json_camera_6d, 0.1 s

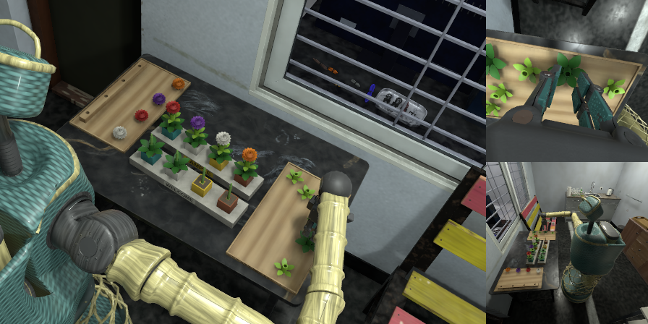R 218 209 1599, -14 61 78, -60 57 -56, 32. Base. Camera 1428, 15 -62 -77
{"arm": {"position": [0.218, 0.209, 1.599], "rotation": [0.788, 0.546, -0.285, -0.599, 0.570, -0.562], "gripper": 0.032}, "base": [0.000, 0.000, 0.000]}

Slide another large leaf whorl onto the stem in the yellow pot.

{"arm": {"position": [0.217, 0.216, 1.606], "rotation": [0.787, 0.547, -0.284, -0.599, 0.570, -0.562], "gripper": 0.032}, "base": [0.000, 0.000, 0.000]}
